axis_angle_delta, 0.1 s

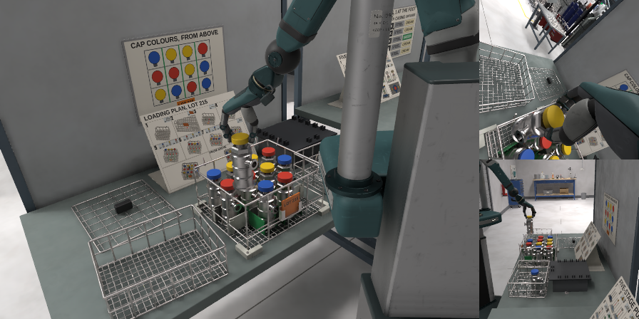R 254 380 1079, 10 -3 -99, 35 94 0, 37, tips 15 20 124, 24 73 125, 6 70 125. Base. Camera -559 307 1443, 88 9 -46, 7 -100 -6

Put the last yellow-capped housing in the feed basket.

position: 0.7 -0.3 -1.5; rotation: 0.25 0.43 -0.87 4.6; gripper: 2.2; thumb: 0.3 2.3 -0.6; index: -0.2 -1.4 -0.3; middle: 0.0 -0.8 -0.3
base: 0.0 0.0 0.0
